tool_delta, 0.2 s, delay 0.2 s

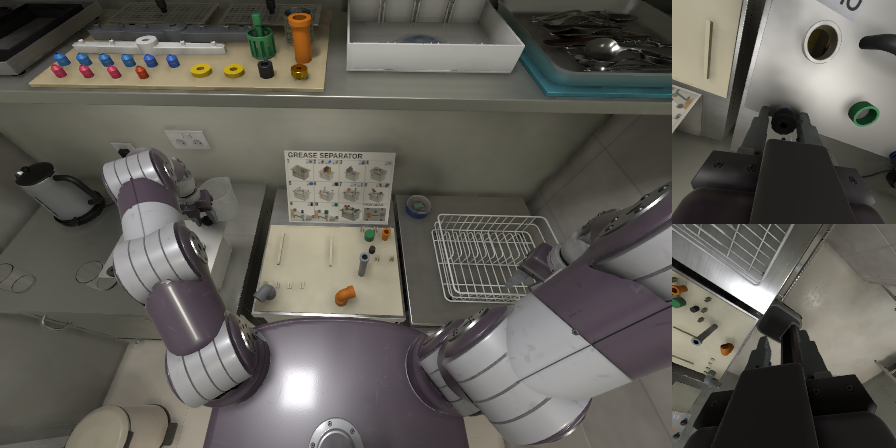R 404 545 194, 0 100 0, 69 0 -72, 42. L -430 718 494, 1 100 0, -98 1 -18, 41. Base. Camera 902, 0 83 55, 100 0 0

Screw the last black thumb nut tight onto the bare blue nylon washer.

R500500500500500500500 L501500500500500501463 B500500500
